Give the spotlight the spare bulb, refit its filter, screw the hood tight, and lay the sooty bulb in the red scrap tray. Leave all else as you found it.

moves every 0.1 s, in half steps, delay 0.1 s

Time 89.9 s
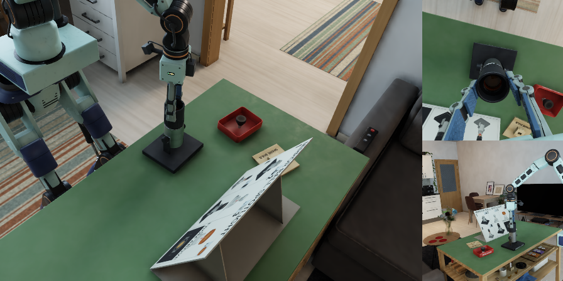C546 R492676452500600501526499597056e419558466

R502502500496606501500
R501502498496608501500
R501502498496606501500
R501502498497604503500e510498518
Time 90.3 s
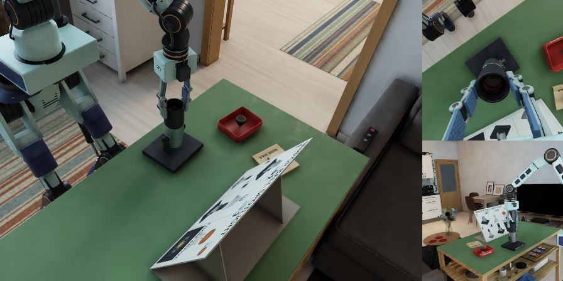C546 R492676452501600501588499548056e421557472

R501502498499606502500
R500502498499608502500
R500502498499606502500
R500502498499606502500
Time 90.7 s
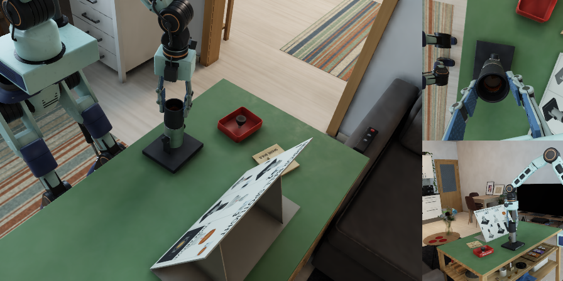C546 R492676453501600500596499470056e423556476

R500502498499604502500
R500502498499606502500
R500502498500606502500
R500502498500606502500
